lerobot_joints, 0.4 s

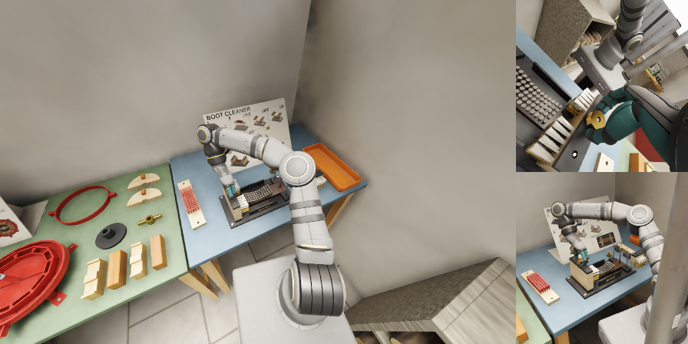R joints -164 -61 -105 71 -33 115 -137, 414 152 139, 0 1 -100, -98 -20 0, 38, tips 12 14 104, 19 64 105, 5 65 105. Torso joints 506. Base. Camera 17 140 658, 66 -16 -74, -23 -97 0
{"j1.pos": -163.5, "j2.pos": -61.0, "j3.pos": -105.1, "j4.pos": 70.9, "j5.pos": -33.2, "j6.pos": 115.1, "j7.pos": -137.0, "grip.pos": 47, "thumb_x.pos": 12.5, "thumb_y.pos": 13.5, "thumb_z.pos": 104.0, "index_x.pos": 19.5, "index_y.pos": 64.2, "index_z.pos": 105.1, "middle_x.pos": 5.4, "middle_y.pos": 64.5, "middle_z.pos": 105.0, "t1.pos": 506.2, "forward.pos": 0.0, "left.pos": 0.0, "turn_left.pos": 0.0}

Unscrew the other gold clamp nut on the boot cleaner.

{"j1.pos": -152.8, "j2.pos": -57.7, "j3.pos": -105.2, "j4.pos": 77.6, "j5.pos": -21.1, "j6.pos": 99.1, "j7.pos": -112.2, "grip.pos": 47, "thumb_x.pos": 12.7, "thumb_y.pos": 13.8, "thumb_z.pos": 104.0, "index_x.pos": 19.4, "index_y.pos": 63.9, "index_z.pos": 105.0, "middle_x.pos": 5.5, "middle_y.pos": 64.6, "middle_z.pos": 105.0, "t1.pos": 505.9, "forward.pos": -0.1, "left.pos": 0.1, "turn_left.pos": 0.0}
